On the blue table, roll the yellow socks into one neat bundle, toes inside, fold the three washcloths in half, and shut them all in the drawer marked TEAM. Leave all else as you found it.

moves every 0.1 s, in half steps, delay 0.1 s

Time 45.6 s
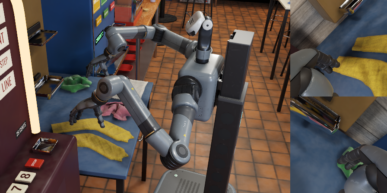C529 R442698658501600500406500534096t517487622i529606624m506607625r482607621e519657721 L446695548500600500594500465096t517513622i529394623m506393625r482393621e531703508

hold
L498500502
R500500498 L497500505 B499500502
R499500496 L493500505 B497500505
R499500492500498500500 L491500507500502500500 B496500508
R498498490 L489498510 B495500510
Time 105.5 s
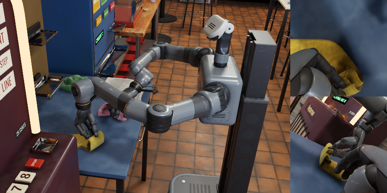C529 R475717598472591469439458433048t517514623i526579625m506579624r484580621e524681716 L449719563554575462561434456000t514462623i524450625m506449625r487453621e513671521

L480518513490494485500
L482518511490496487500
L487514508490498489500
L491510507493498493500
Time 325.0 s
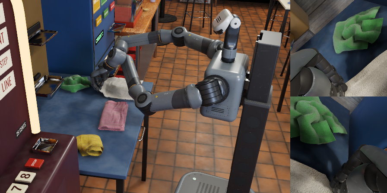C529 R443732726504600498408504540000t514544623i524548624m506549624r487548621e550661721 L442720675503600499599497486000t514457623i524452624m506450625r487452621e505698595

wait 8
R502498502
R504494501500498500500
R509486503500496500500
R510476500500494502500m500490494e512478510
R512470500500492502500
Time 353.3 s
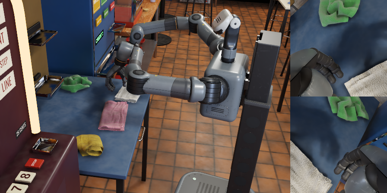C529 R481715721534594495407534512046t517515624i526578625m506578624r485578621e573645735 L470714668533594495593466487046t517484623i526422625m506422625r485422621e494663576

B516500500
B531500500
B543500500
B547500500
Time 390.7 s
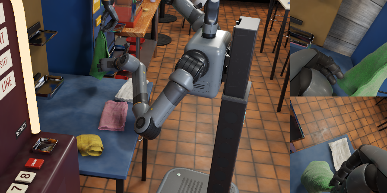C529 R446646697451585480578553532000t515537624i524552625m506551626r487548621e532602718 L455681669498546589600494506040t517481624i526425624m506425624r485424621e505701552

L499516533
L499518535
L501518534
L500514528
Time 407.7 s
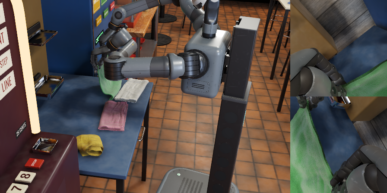C529 R450687719516598514410520462000t514539624i524552625m506551626r487548621e545608735 L442687672487599502598514486000t516459624i524446625m506448625r487452621e470647575

hold
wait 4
R494496501500498502500 L494496499500500502500
R486492502501498504500 L486492498501500504500
R476490504501500506500 L476490500501500506500
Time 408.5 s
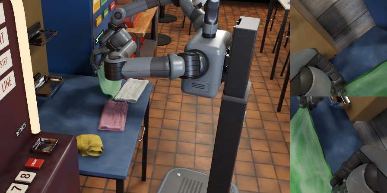C529 R448687719514598515410519461000t514539624i524552625m506551626r487548621e545608735 L441687672485599502598515486000t516459624i524446625m506448625r487452621e470647575

R470488505501500508500 L468488501501498506500
R464488506501500508500 L462488502501500506500
R460488506501500508500 L458488503501500508500
R460492506501500508500 L458492503501500508500
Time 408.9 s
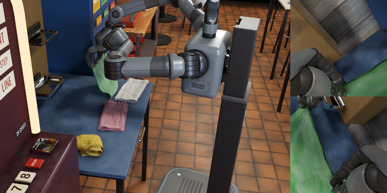C529 R442685720510598515409515461000t514539624i524552625m506551626r487548621e542610734 L435685673482598503597518486000t516459624i524446625m506448625r487452621e470646576

R464494506501500506500 L462494502499500508500
R472496504503500504500 L472494502499500506500e499490506
R481496505503500504500 L480496501501500504500
R490498504501500504500 L488496500
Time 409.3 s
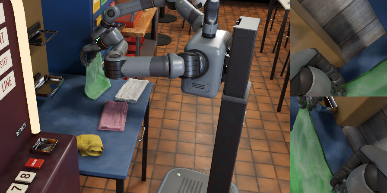C529 R435684721506599516409512461000t514539624i524552625m506551626r487548621e538612732 L427684674477597503596523486000t516459624i524446625m506448625r487452621e470646577

hold
hold
hold
hold
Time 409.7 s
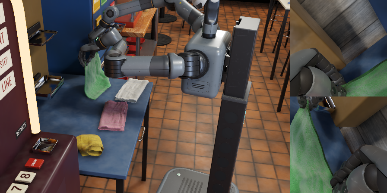C529 R433684721504599516408510461000t513541623i524552625m506548625r487548621e537613732 L426684674476597503596524486000t516459624i524446625m506448625r487452621e470645577

hold
hold
hold
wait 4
R502490500500500498500 L500494498
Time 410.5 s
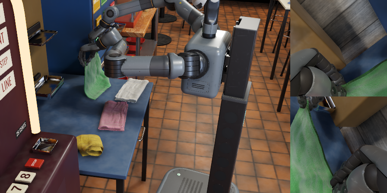C529 R433684721504599516408510461000t513541623i524552625m506548625r487548621e537613732 L426684674476597503596524486000t516459624i524446625m506448625r487452621e470645577

R502480500 L500488498500498498500
R502470500499500496500 L500482498499498496500
R502464500499500494500 L502478500499500496500
R504456497499500494500 L504472501499500494500
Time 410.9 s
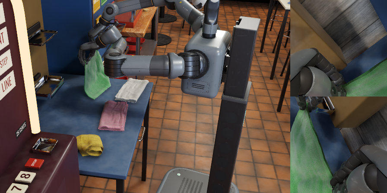C529 R433680721507599516409512461000t513541623i524552625m506548625r487548621e537612731 L426681674478598503597522487000t516459624i524446625m506448625r487452621e470644577

R505450495501500492500 L504468501499500492500
R507448495501500492500 L508464501501500492500
R509450494499500492500 L510462500501500492500
R517454495498500490500 L516462497498500490500
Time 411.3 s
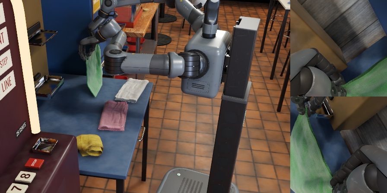C529 R435669720512598515409517461000t513541623i524552625m506548625r487548621e537609729 L427675675484599503598517487000t516459624i524446625m506448625r487452621e470642578

R524458496498500488500 L524462498498500490500
R538462496498500488500 L538464496498500490500e502474498
R548466494498500490500 L550466494498500488500e502476498
R554476493499500492500 L554474493498500490500
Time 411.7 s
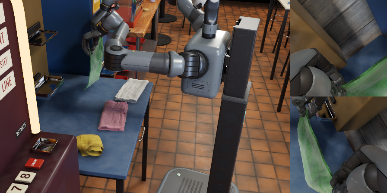C529 R441661719520597514411524461000t513541623i524552625m506548625r487548621e539605728 L434667674491600501599509486000t516459624i524446625m506448625r487452621e470637578

R556484493499500492500 L554482493499500492500
R556492493499500492500 L554490493499500492500
R553494491499502492500 L556494495499500492500
R553496491501500494500e540480510 L556496495499500494500
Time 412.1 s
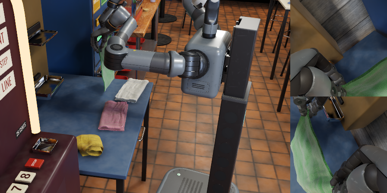C529 R454658718525596513412528461000t513541623i524552625m506548625r487548621e547600731 L446663672497600501599503486000t516459624i524446625m506448625r487452621e471636578

R556498493499500494500e542482510 L558498493499500494500
R554500493499500496500 L554500493e502484498
R549502492 L548504494e503472495
R541504493 L540504496e503476495
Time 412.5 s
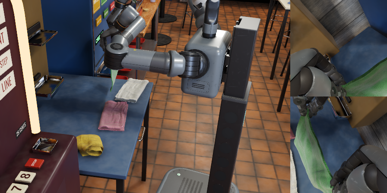C529 R467657716528595513413531461000t513541623i524552625m506548625r487548621e559596734 L459663670500600500599501486000t516459624i524446625m506448625r487452621e471633577

R534506497 L534504495e503480495
R524504496 L526502496e504480497
R516502497 L518502497e504480497
R508500499 L508502499e502490498
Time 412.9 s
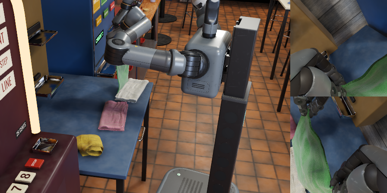C529 R472658715528595513413531461000t513541623i524552625m506548625r487548621e564596736 L465664669500600500599500486000t516459624i524446625m506448625r487452621e472628576

R504500499 Le502492500
hold
hold
hold
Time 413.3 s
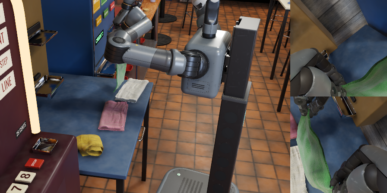C529 R473658715528595513413531461000t513541623i524552625m506548625r487548621e565596736 L465664669500600500599500486000t516459624i524446625m506448625r487452621e472627576

hold
hold
hold
hold
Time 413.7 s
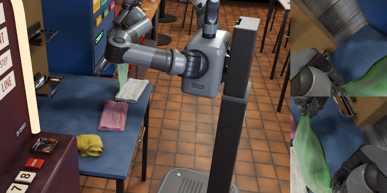C529 R473658715528595513413531461000t513541623i524552625m506548625r487548621e565596736 L465664669500600500599500486000t516459624i524446625m506448625r487452621e472627576

hold
hold
hold
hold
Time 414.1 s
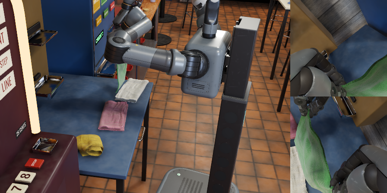C529 R473658715528595513413531461000t513541623i524552625m506548625r487548621e565596736 L465664669500600500599500486000t516459624i524446625m506448625r487452621e472627576

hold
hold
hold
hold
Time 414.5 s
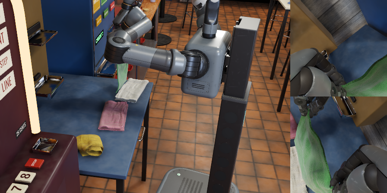C529 R473658715528595513413531461000t513541623i524552625m506548625r487548621e565596736 L465664669500600500599500486000t516459624i524446625m506448625r487452621e472627576

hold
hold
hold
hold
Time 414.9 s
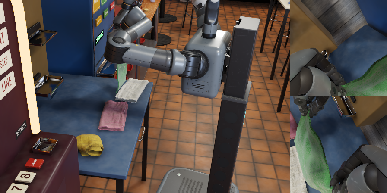C529 R473658715528595513413531461000t513541623i524552625m506548625r487548621e565596736 L465664669500600500599500486000t516459624i524446625m506448625r487452621e472627576

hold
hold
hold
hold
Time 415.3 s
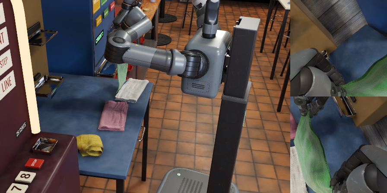C529 R473658715528595513413531461000t513541623i524552625m506548625r487548621e565596736 L465664669500600500599500486000t516459624i524446625m506448625r487452621e472627576

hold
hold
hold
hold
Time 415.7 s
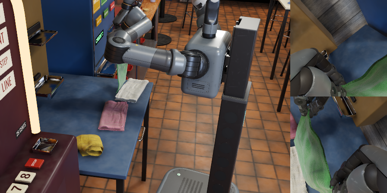C529 R473658715528595513413531461000t513541623i524552625m506548625r487548621e565596736 L465664669500600500599500486000t516459624i524446625m506448625r487452621e472627576

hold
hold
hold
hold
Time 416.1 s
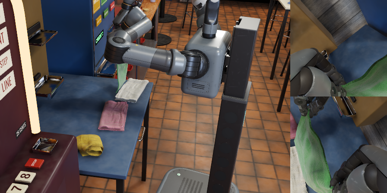C529 R473658715528595513413531461000t513541623i524552625m506548625r487548621e565596736 L465664669500600500599500486000t516459624i524446625m506448625r487452621e472627576

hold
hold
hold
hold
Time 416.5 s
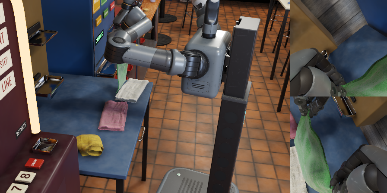C529 R473658715528595513413531461000t513541623i524552625m506548625r487548621e565596736 L465664669500600500599500486000t516459624i524446625m506448625r487452621e472627576

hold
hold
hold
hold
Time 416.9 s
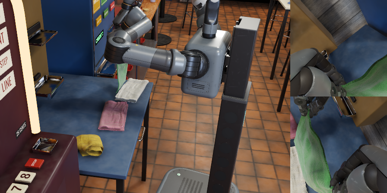C529 R473658715528595513413531461000t513541623i524552625m506548625r487548621e565596736 L465664669500600500599500486000t516459624i524446625m506448625r487452621e472627576

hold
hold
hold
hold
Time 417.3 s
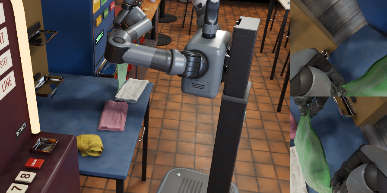C529 R473658715528595513413531461000t513541623i524552625m506548625r487548621e565596736 L465664669500600500599500486000t516459624i524446625m506448625r487452621e472627576

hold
R500510500500502500500 L500502498
R498522500 L497506496
R496534499500504500500 L491512495
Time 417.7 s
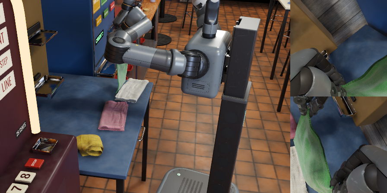C529 R473660715528595513413531462000t513541623i524552625m506548625r487548621e565596736 L465665669500600500599500486000t516459624i524446625m506448625r487452621e472628576

R492538499500506500500 L485516496
R482536503501506504500 L473518498501500504500
R470530505501504506500 L464520502501500506500
R457524507501504508500 L454522503501500508500
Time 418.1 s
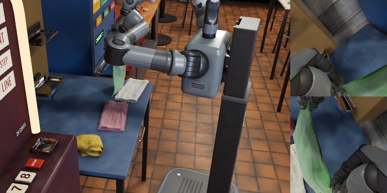C529 R469668715527596512411529465000t513541623i524552625m506548625r487548621e561598737 L460669669498600500599502486000t516459624i524446625m506448625r487452621e471630574

R446520507502504510500 L448522504501500508500
R446518507500504510500 L446520505501500508500
R448518506499502508500 L448518506501500508500
R453518508501500508500 L452520506502500510500
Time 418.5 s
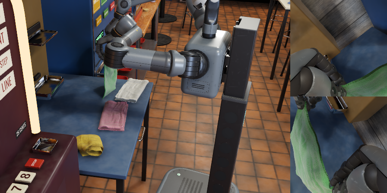C529 R457673717521597512409524467000t513541623i524552625m506548625r487548621e553601735 L448673670492600501599508486000t516459624i524446625m506448625r487452621e471633574

R452518506502500510500 L452520506502500510500
R456518505501500508500 L456520505501500508500e499508504
R462518506501500508500 L462518504501500508500e499506504
R470516505 L472516502501500506500e500502500
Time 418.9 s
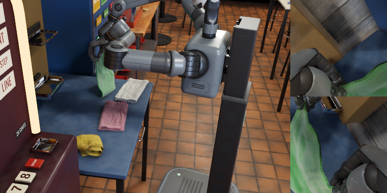C529 R448676718517598512408520468000t513541623i524552625m506548625r487548621e547604734 L439677672487599502598513486000t516459624i524446625m506448625r487452621e471635575

R480512503501500504500 L480512501501500504500e500504498
R490506502 L490504500
R498500500500500502500
R502500498500500502500
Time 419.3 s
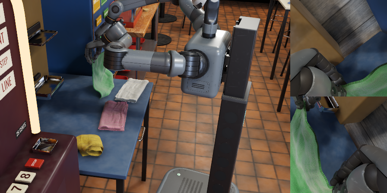C529 R444679719514598513407518468000t513541623i524552625m506548625r487548621e544606733 L436679672485599502598515486000t516459624i524446625m506448625r487452621e471636575

L500500500
L500500500
hold
hold
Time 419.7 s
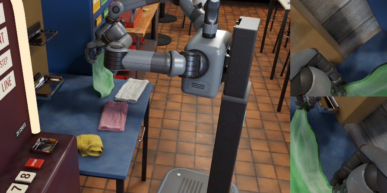C529 R444678718514598513407517468000t513541623i524552625m506548625r487548621e544606733 L436679672485599502598516486000t516459624i524446625m506448625r487452621e471636575

hold
hold
R496494501 L498494500
R492488501 L494488499
R488484502500498498500 L490482500
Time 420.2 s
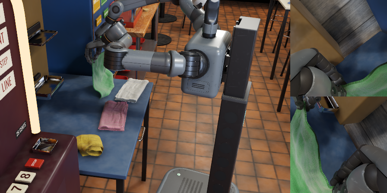C529 R444678718514598513407517468000t513541623i524552625m506548625r487548621e543606733 L435679672485599502598516486000t516459624i524446625m506448625r487452621e471635575

R484480501 L486476500
R480474501502496498500 L482472501500500498500
R480472501 L480470501
R478472501500498500500 L480470501
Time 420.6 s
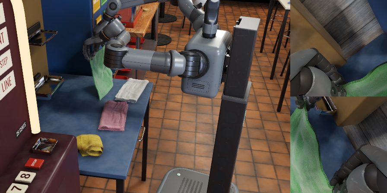C529 R440673719515598514408519466000t513541623i524552625m506548625r487548621e540606730 L432674672486599502598514486000t516459624i524446625m506448625r487452621e471633576

R476472502500498500500 L480472501
R476472502 L478470501
R474470502501500504500 L474468502
R474470504 L472470502
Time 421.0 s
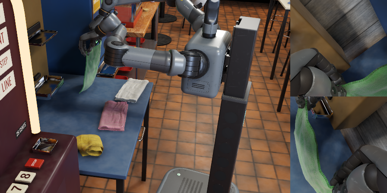C529 R435667719515598514408519465000t513541623i524552625m506548625r487548621e536607727 L427667673486599502598514486000t516459624i524446625m506448625r487452621e471631577

R478478503501500504500 L476478504
R482498503 L484496503
R490516502500500502500 L490516502
R498528500 L496530501e499506496
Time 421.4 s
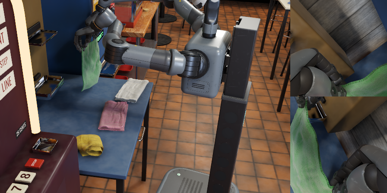C529 R430664720512598514408516465000t513541623i524552625m506548625r487548621e533609726 L423665674486599502598514486000t516459624i524446625m506448625r487452621e471631578

R504532499 L504532499
R516530497 L516530497
R524526496 L526530496500500502500
R528524496 L528526496
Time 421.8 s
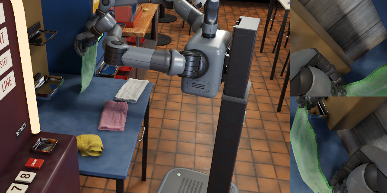C529 R432670720512598514408516465000t513541623i524552625m506548625r487548621e534610728 L424671673486599502598514486000t516459624i524446625m506448625r487452621e471632578

R528524496 L530526495500500502500
R528524498 L528524498
R526524498 L526524498500500502500
R528524498 L528524498
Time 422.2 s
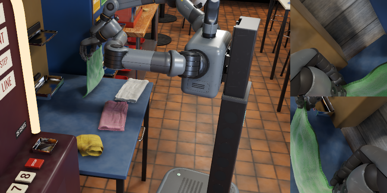C529 R438676719512598514408516465000t513541623i524552625m506548625r487548621e540608732 L430677672484599502598516487000t516459624i524446625m506448625r487452621e471636575

R528524496 L528524496
R528522496 L528522496500500502500
R528522496500500502500 L528524496e499506494
R528522496 L528524496500500502500e502502498
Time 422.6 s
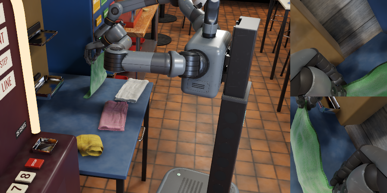C529 R443681718512598514408516465000t513541623i524552625m506548625r487548621e543608734 L435681672483598503598518487000t516459624i524446625m506448625r487452621e471638574

R528520498500498502500e521496507 L530522497501500504500
R528520498500500502500 L528520498
R522512497501500504500 L522514499500500502500
R520516497 L520516497498500502500
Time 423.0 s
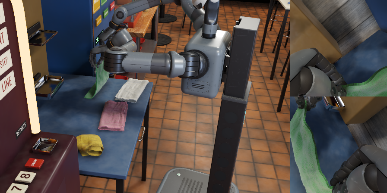C529 R449685718509598515408514465000t513541623i524552625m506548625r487548621e548606736 L441686671480598503597520487000t516459624i524446625m506448625r487452621e471638574

R512510498 L512508498
R506506499 L506504499
L502502500
hold
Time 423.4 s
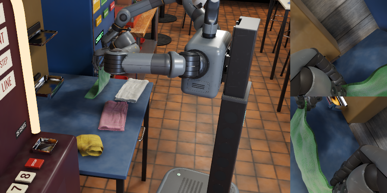C529 R452688717509599515407513464000t513541623i524552625m506548625r487548621e550606737 L444688671479598503597521487000t516459624i524446625m506448625r487452621e471639574

hold
hold
hold
hold
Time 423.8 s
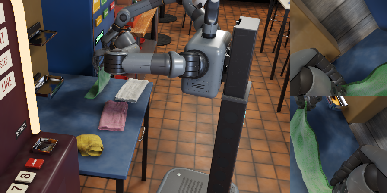C529 R452688717509599515408514464000t513541623i524552625m506548625r487548621e550606737 L444688671479598503597521487000t516459624i524446625m506448625r487452621e471640574

hold
R500498500500500502500
hold
R502500500
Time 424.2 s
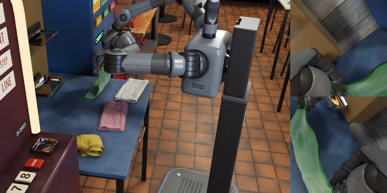C529 R452688717508599515407513464000t513541623i524552625m506548625r487548621e550606737 L444688671479598503597521487000t516459624i524446625m506448625r487452621e471639574

hold
hold
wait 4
R504504499 L504502497
R510508498500498498500 L510508496
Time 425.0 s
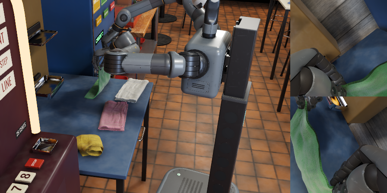C529 R452688717508599515407513464000t513541623i524552625m506548625r487548621e550606737 L444688671479598503597521487000t516459624i524446625m506448625r487452621e471640574

R518512497 L515514496
R522516497500496498500 L519516495
R523522494502494498500 L523520494
R525524494502494498500 L525524494
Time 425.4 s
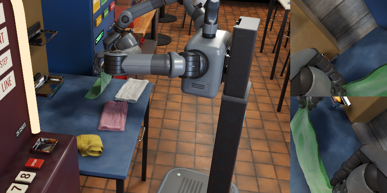C529 R456690717509598515408514463000t513541623i524552625m506548625r487548621e552606738 L447691670479598503597521487000t516459624i524446625m506448625r487452621e471641573

R527526494501496496500 L525526494
R528526496499496496500 L525526494
R526526496499496496500 L528526496500500498500
R528528496499496496500 L528526498499500496500
